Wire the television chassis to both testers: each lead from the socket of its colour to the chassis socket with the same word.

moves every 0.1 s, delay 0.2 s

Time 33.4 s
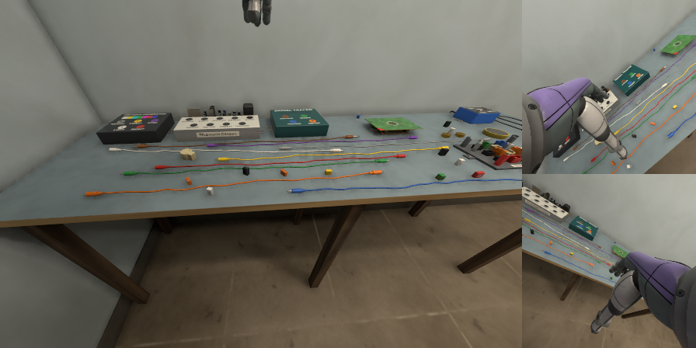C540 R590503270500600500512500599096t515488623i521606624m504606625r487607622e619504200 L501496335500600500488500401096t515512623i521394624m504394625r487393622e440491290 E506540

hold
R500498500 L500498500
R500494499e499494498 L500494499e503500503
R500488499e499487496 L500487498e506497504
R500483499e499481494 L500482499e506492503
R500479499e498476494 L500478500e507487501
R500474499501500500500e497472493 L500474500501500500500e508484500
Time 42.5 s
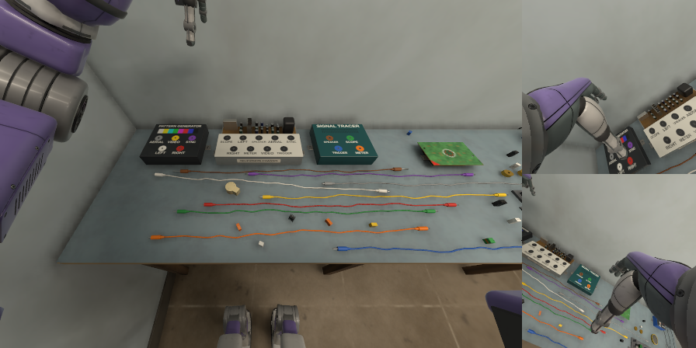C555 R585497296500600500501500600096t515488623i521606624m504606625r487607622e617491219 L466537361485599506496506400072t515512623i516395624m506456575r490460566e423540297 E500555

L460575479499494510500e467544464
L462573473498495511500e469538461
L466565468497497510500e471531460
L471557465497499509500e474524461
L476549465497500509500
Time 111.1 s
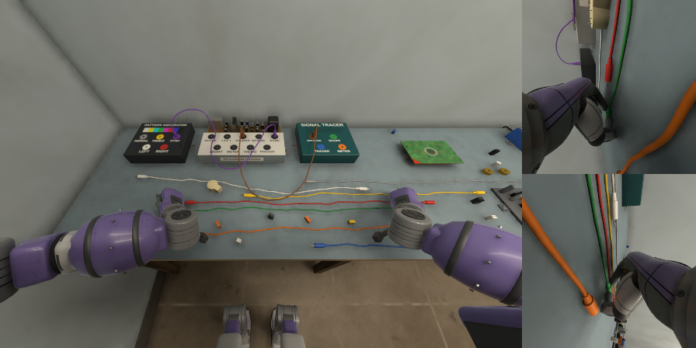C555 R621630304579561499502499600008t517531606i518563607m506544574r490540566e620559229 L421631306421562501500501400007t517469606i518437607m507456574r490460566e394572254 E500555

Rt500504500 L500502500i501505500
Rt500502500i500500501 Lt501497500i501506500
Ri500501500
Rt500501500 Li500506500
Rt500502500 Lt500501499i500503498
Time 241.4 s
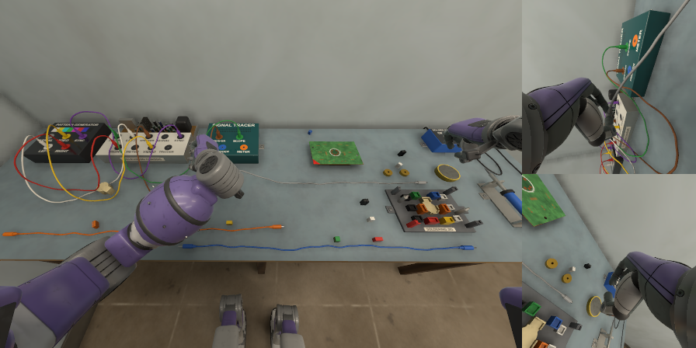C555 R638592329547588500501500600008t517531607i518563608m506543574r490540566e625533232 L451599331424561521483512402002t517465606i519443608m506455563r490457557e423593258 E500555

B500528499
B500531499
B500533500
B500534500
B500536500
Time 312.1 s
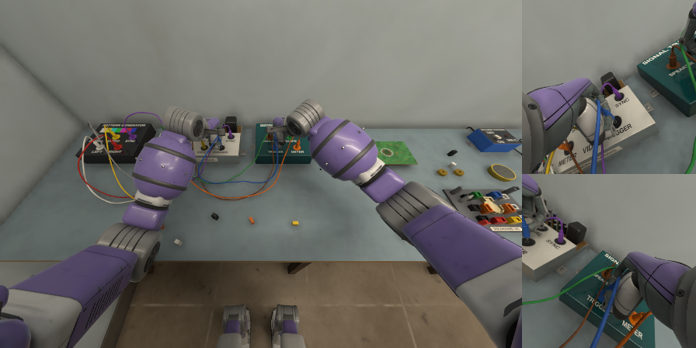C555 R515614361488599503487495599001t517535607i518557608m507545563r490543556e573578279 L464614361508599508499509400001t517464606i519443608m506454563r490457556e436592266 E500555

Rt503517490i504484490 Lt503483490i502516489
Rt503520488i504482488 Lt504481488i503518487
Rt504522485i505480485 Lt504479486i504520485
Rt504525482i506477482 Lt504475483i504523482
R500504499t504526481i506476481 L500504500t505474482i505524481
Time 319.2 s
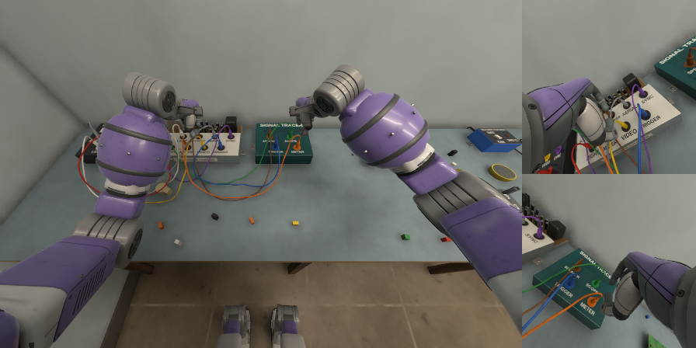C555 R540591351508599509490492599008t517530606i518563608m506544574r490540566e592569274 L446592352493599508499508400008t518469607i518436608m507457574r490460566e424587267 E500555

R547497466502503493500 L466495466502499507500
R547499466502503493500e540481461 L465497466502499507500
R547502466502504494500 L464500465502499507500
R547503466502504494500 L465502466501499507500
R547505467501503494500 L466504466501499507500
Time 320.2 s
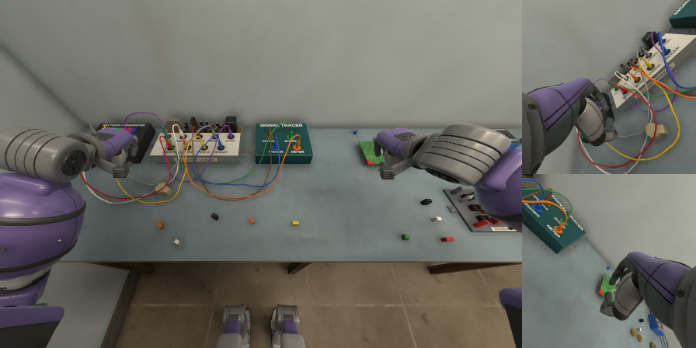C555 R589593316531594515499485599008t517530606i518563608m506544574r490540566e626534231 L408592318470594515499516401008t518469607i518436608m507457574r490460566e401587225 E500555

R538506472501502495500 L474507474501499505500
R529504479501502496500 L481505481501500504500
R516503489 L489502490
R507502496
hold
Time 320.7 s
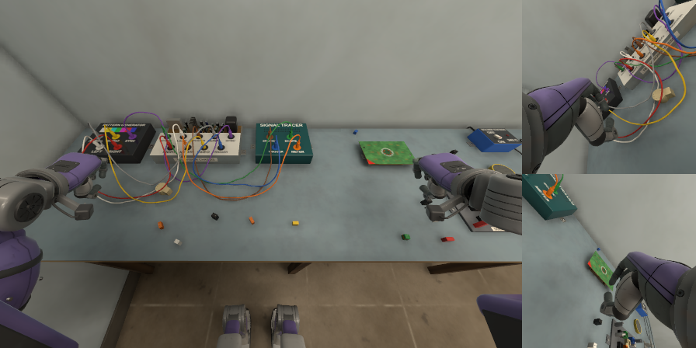C555 R605595304538591516501482598008t517530606i518563608m506544574r490540566e625510224 L396595307463591517498518402008t518469607i518436608m507457574r490460566e402584207 E500555

hold
hold
hold
hold
hold
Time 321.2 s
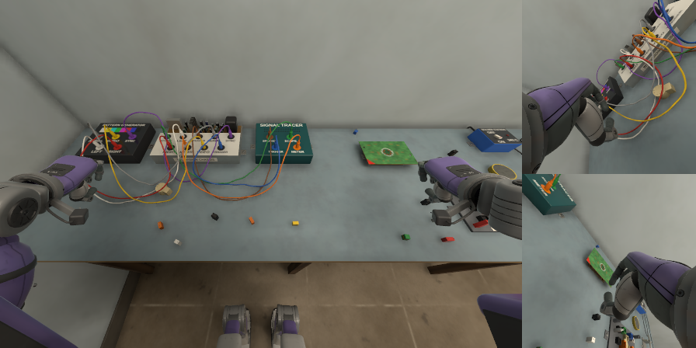C555 R606595303538591516501483598008t517530606i518563608m506544574r490540566e625510224 L396595306463591517498518402008t518469607i518436608m507457574r490460566e402584207 E500555

hold
hold
hold
hold
hold
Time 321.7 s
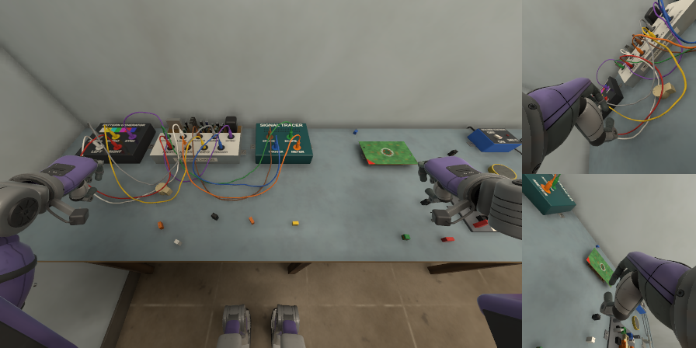C555 R606595303538591516501483598008t517530606i518563608m506544574r490540566e625510224 L396595306463591517498518402008t518469607i518436608m507457574r490460566e402584207 E500555

done
